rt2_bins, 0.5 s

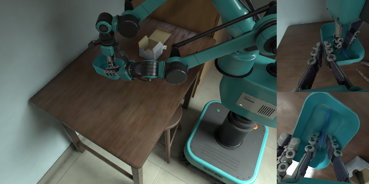R 303 -700 94, 0 -1 -100, -93 -36 0, 20. L 364 -673 133, 2 -87 -50, -99 -7 9, 5. Camera 840 -187 837, -50 -34 -80, -53 85 -3

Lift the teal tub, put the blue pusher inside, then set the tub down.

0 110 117 184 128 128 128 210 132 131 127 128 128 128 255
